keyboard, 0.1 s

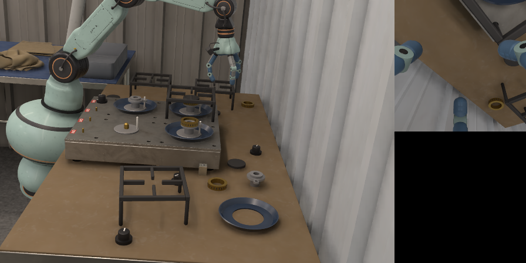R 141 456 1678, 12 99 -2, -28 5 96, 88, tips 0 -52 146, 45 26 147, -45 26 147. Base. Camera 659, 3 37 93, 100 -7 0

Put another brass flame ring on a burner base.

> d13 f1 w26 k2 q10
